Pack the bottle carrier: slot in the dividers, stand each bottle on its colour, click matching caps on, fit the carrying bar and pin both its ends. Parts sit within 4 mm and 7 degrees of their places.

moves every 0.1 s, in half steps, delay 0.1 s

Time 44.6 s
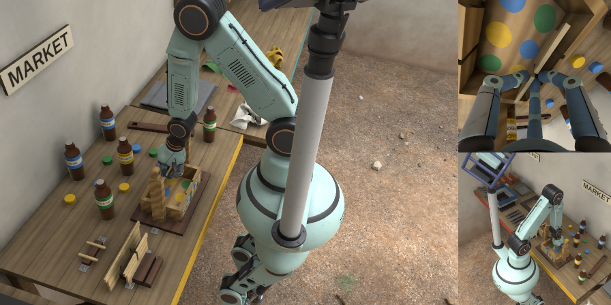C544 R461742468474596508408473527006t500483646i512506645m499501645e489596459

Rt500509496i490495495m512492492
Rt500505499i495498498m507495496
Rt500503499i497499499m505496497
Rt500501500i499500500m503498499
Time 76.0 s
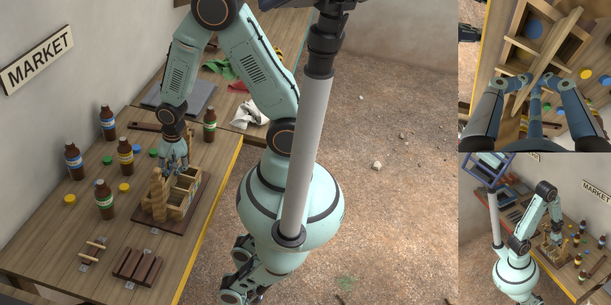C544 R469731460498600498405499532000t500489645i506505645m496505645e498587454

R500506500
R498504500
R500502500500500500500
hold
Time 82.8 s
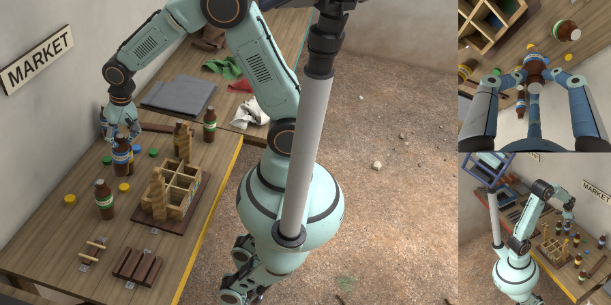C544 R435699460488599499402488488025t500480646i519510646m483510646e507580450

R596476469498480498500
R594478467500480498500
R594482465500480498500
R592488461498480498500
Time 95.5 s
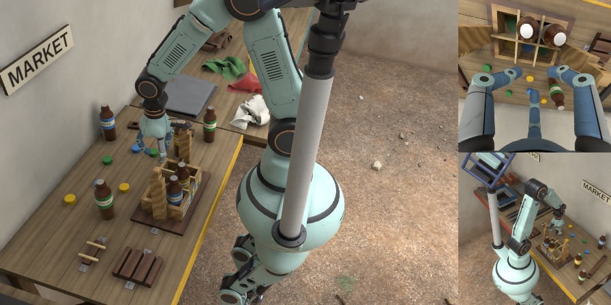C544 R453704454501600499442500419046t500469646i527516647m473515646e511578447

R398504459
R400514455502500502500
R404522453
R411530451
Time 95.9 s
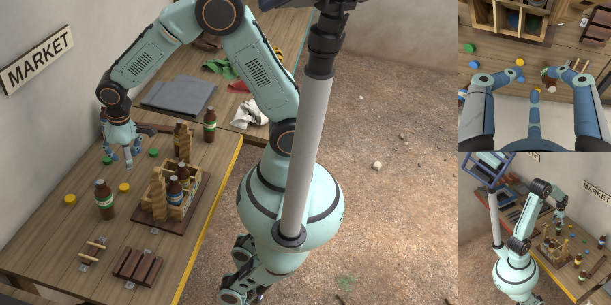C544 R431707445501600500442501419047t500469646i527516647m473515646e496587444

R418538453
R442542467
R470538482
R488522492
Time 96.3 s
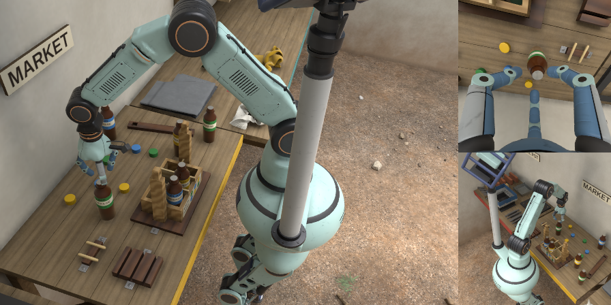C544 R418714438501600500442501419047t500469646i527516647m473515646e486596441

hold
hold
hold
hold
R498520502
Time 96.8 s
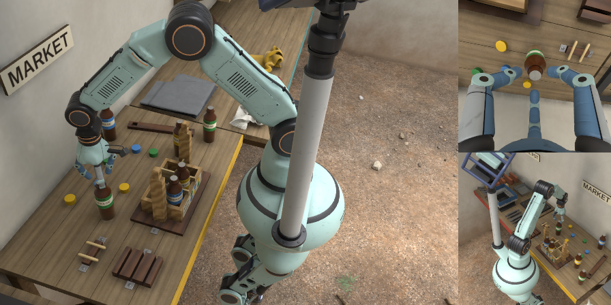C544 R418716437500600500442500419047t500469646i527516647m473515646e484598440

R496540502t500505500i495497499m504498500
R498546500
R500538500500500502500i495497500m504498500
R500522500t500505500i496498500m504498500
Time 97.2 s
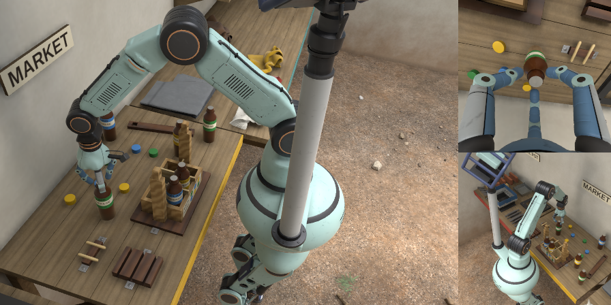C544 R417724437500600500442500419039t500473646i523514646m476514646e480602440

R500506500t500505500i496498500m504498500
Ri496497500m504498500
Rt500505500i501500500m504498500
Rt500505500m504498500
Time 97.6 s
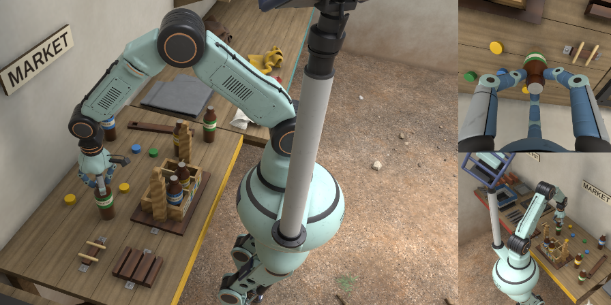C544 R417725437500600500442500419030t500478647i520512647m480512646e480603440

Rt500499500i501501500m504497500
Rt500502499i495497499m502498499
R500498500t500506497i490494496m507495496
R504484504t500510496i488493495m509494495
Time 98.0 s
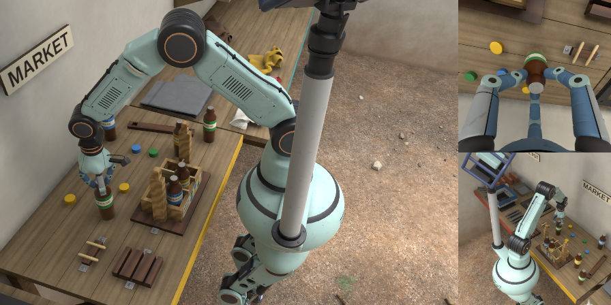C544 R417725437500600500442500419029t500478647i522513647m482511647e480603440

R508464512500498500500t500510496i488493495m511494495
R524446528t500511495i487492494m512493494
R540438546500496500500t500512495i486491493m513492493
R551436561500496500500t500513494i484490492m515491492
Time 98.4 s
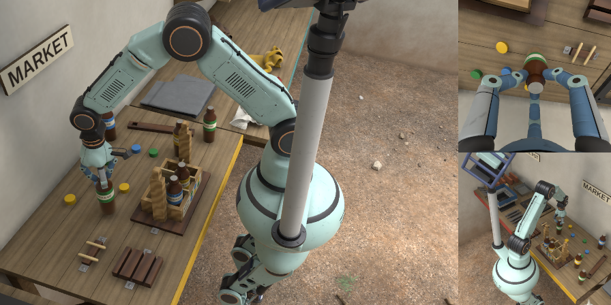C544 R421717442499600500443500418026t500480646i520512646m483510646e487595443

R555438565500496498500
R559442569500494498500
R561448571500494500500
R565454573500494498500
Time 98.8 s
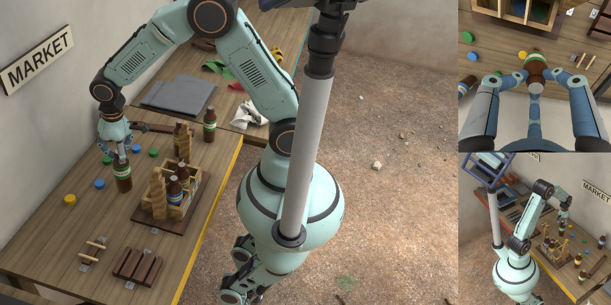C544 R434704456499600499446499416026t500481646i519512646m483510646e501584449

R567460573502494498500
R575468567502492498500
R583476557500492498500
R594486537500492500500
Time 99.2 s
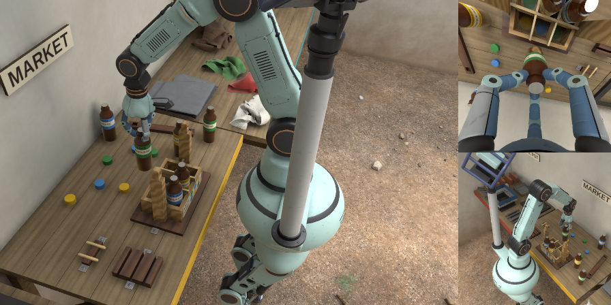C544 R450696471500600500451499413026t500481646i519512646m483510646e515577453

R602494517500494500500
R604502499502494498500
R594508489
R570516489500496498500
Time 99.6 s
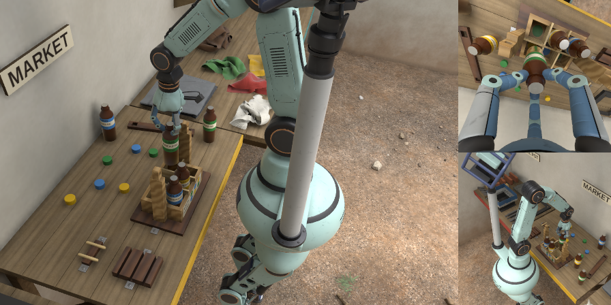C544 R469696474499600500455499411026t500481646i519512646m483510646e527573451

R544518494
R520512498500498498500
hold
hold
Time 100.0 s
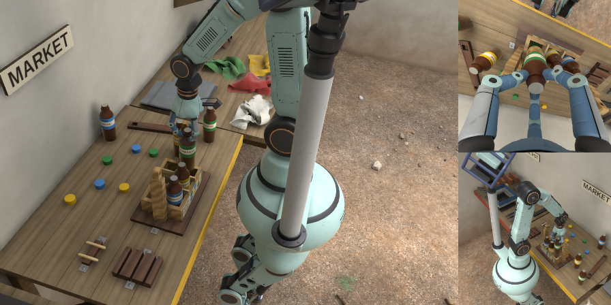C544 R480699472500600500457500410026t500481646i519512646m483510646e532571449

R500498500t500512495i485489492
R502500500
R502508500
R502518500498500500500
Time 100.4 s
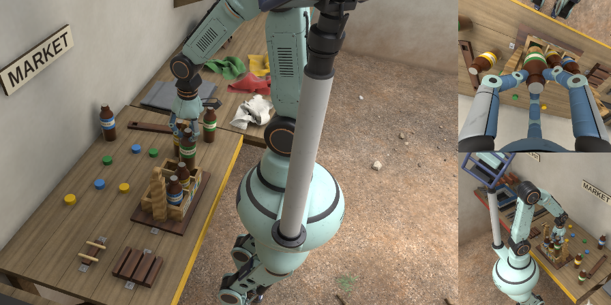C544 R480700472500600500457500410026t500480646i520511646m483510646e531571449

R502524498
R502528498
R502538500
R500550500
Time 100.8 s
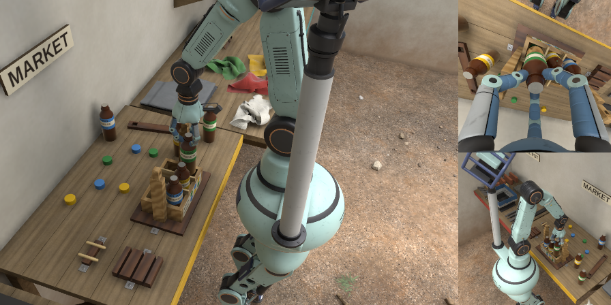C544 R481706472500600499457499410026t500480646i520511646m483510646e525573452

R500560500
R500566500
R500556500
R500536500
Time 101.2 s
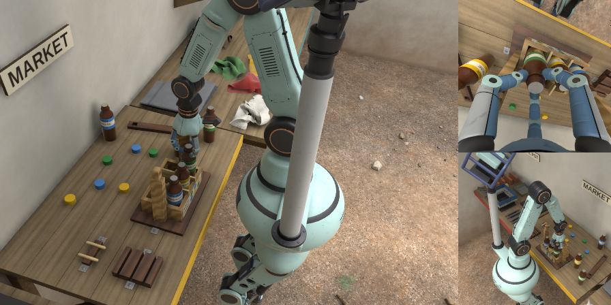C544 R480720472500600499457499410026t500480646i520511646m483510646e512579458

R502516498
Rm513491492
hold
hold
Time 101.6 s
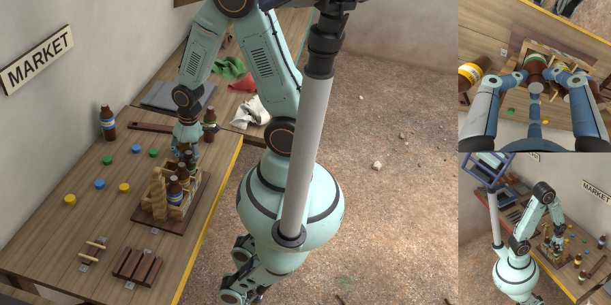C544 R481723472500600499457499410025t500480646i520511646m483510646e510580459

Rt500509496i488493494m510493494
Rt500503499i496497499m504497499
Rt500499500i501500500m499501500
R500496502t500497500i503501500m497502500
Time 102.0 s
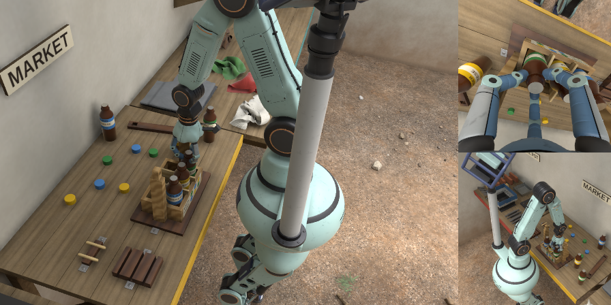C544 R481723472500600499457499410027t500479647i520511647m482510646e510580459

R500478502t500495500i504502500m496503500
R500454500t500498500i501501500m498501500
R500434500500508500500t500492500i506504500m494504500
R500420504500518500500i504503500m494503500
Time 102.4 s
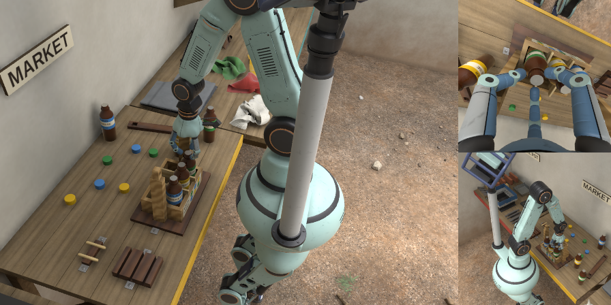C544 R481714472500600499455499411036t500475647i524513647m479512646e519576455

R502408514500526500500
R506406526500532500500
R511420548500532500500
R515442568500530498500
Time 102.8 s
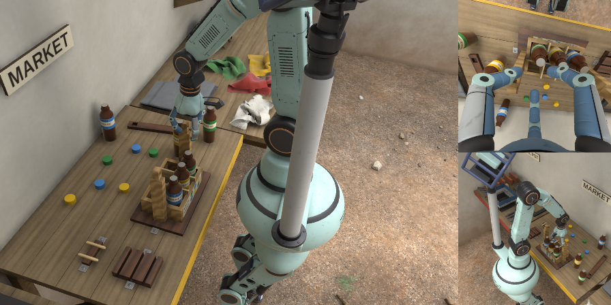C544 R482696476499600499439499421046t500469646i527516647m474515646e533571449

R519472586500534498500
R523498600500536498500
R525518602502536498500
R523528600502534500500
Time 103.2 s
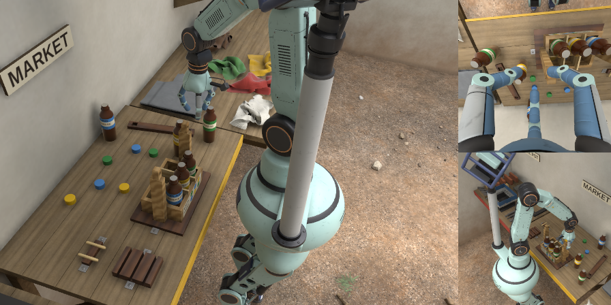C544 R487691496499600499420499439046t500469646i527516647m474515646e535571451

R523536600502534500500
R525542600502534498500
R523546594502534498500
R521552592502536500500
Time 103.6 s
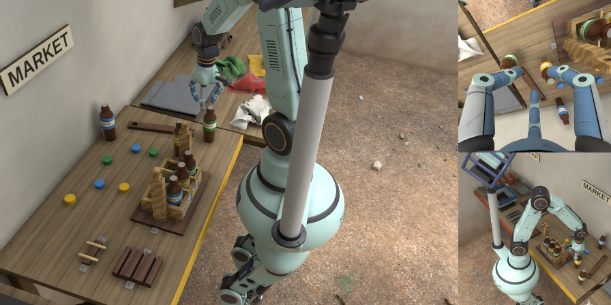C544 R493700520500600499406499465046t500469646i527516647m473515646e526577469

R521558586502534500500
R519560576502532500500
R513556552502526500500
R506546528502518498500
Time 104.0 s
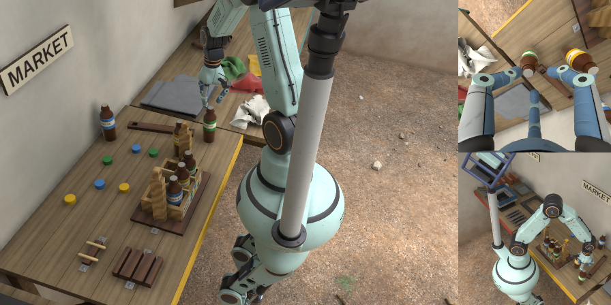C544 R497712536499600499401499488046t500469646i527516647m473515646e522585485

R502526510
R500508504502502500500
hold
hold
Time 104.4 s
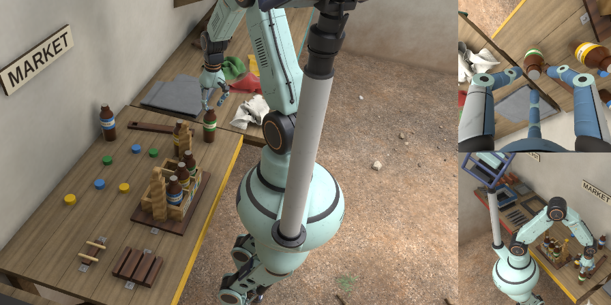C544 R497716538500600500400500492046t500469646i527516647m473515646e521587487

R502520502
R502540504t500505500i495497500m504498500
R500548504
R500540502t500505500i495497500
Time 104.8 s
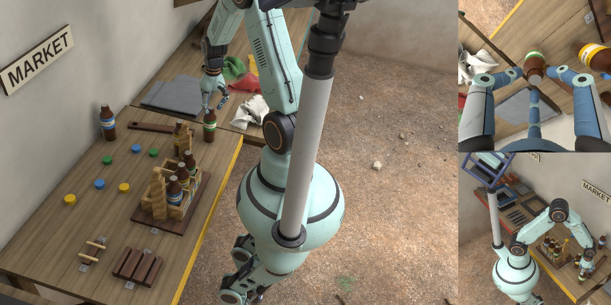C544 R497721538500600500400500492043t500471646i526515647m475514646e520589490

R500524500t500505500i495497499m504498500
Rt500505500i495497500m504498500
Rt500505500i498499500
Rt500505500i501500500m504498500
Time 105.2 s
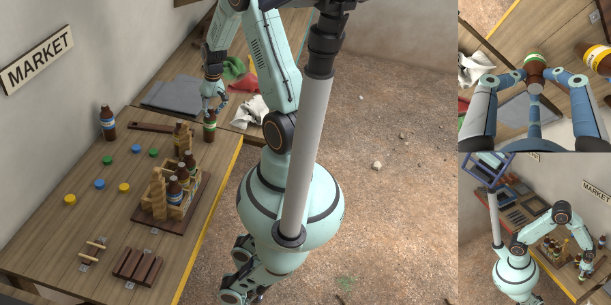C544 R497726538500600500400500492031t500477647i521512647m479512646e518592493

Rt500499500
Rm504498500
Rt500505498i492496497m504497498
R500498500t500508498i490495497m506496497
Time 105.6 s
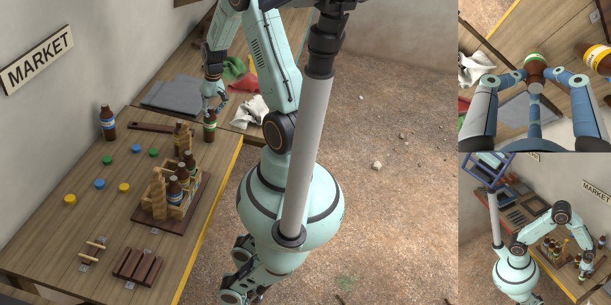C544 R497725538500600500400500492031t500477647i522512647m482511647e518592493

R500482498t500508498i491495497
R498460494m507496497
R492436480t500507497i492494496m508495496
R488418466t500508496i490494495m509495495
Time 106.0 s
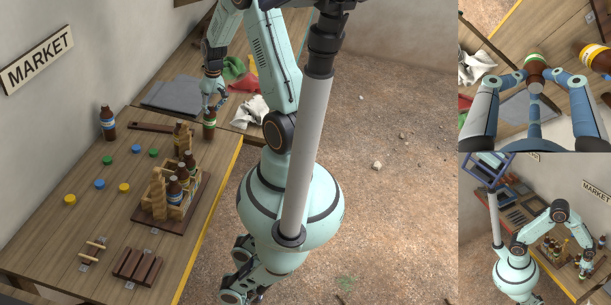C544 R497718537500600500400500492027t500479647i520512647m482511646e520587488

R484410458t500509496i489493495m511494495
R482406454i488493495m511494495
R479406452t500510496i487492494m512493494
R475410450500500500500t500511495i486491493m513493493
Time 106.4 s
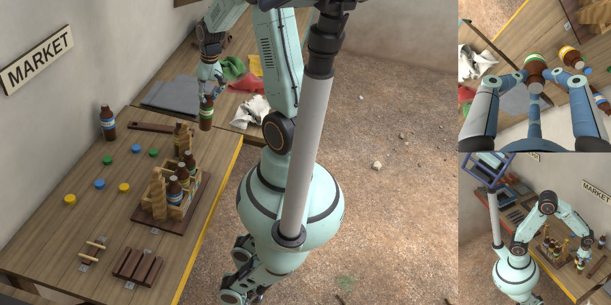C544 R493697526500600500400500492026t500480646i519511646m482510646e526577471

R467416446t500512495i485491493m514492493
R455424444t500513494i484490492m515492492
R439438445
R427454445
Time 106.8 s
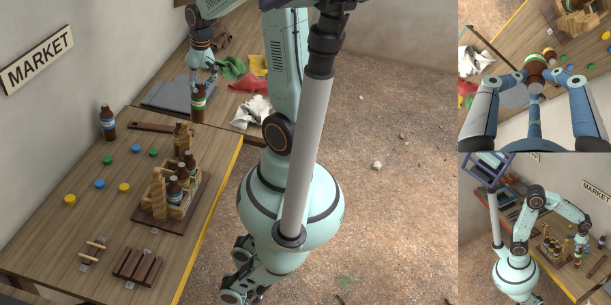C544 R483681514500600501400500492026t500480646i519511646m482510646e531573458

R417476443
R413494439
R425508429
R439518417
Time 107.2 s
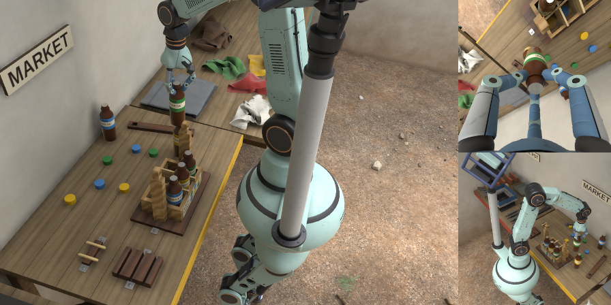C544 R465678501500600501400500492026t500480646i519511646m482510646e526573456

R459526408
R473530402
R483530402
R491534400
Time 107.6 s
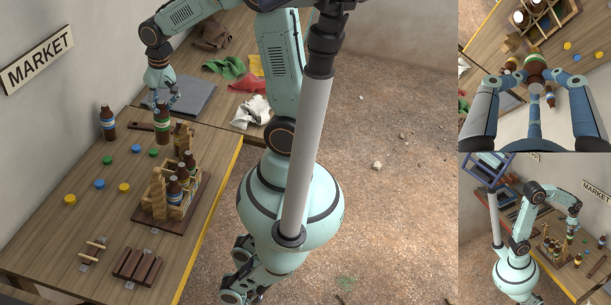C544 R458685480500600501400500492026t500480646i519511646m482510646e524574452

R497536400
R499536400
R501538404
R501540412
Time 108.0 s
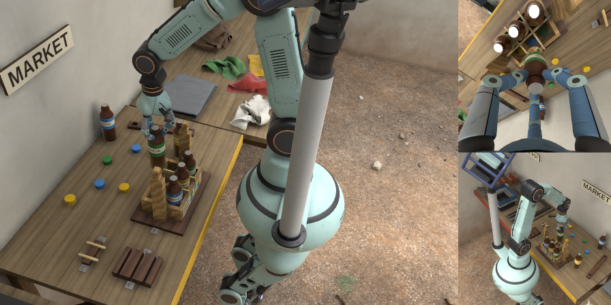C544 R457692460500600501400500492026t500480646i519511646m482510646e523574448

R501536434m516493492
R500528456
R500516480
hold
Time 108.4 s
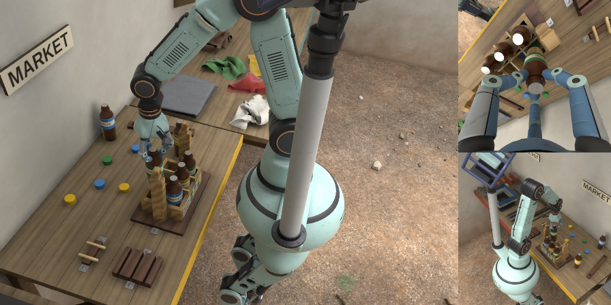C544 R457699447500600500400500492026t500480646i519511646m483511646e518575445

hold
hold
R504506500498500500500i483491491
R506512500
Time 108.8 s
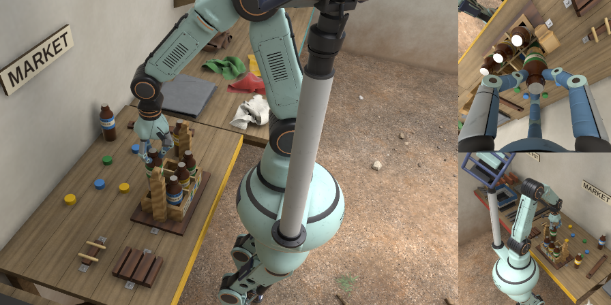C544 R457700447499600500400499492026t500480646i519511646m483511646e518575445

R504516500498500500500
R500520500
R500526500
R500532498
